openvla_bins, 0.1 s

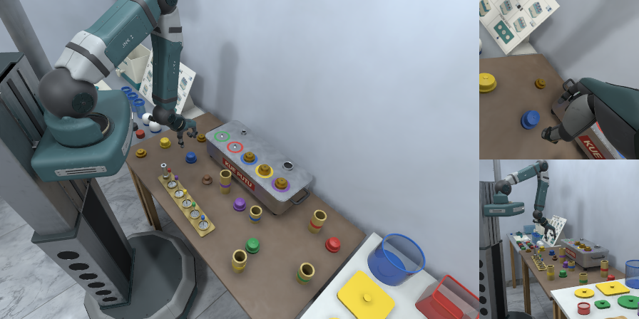R -217 -82 1123, -5 70 72, 57 -57 59, 40, tips 15 9 125, 15 85 125, 7 44 74. Camera 900, 6 -69 -72

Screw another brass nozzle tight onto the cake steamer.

113 122 138 128 120 120 107 128 128 128 128 128 128 128 128 128
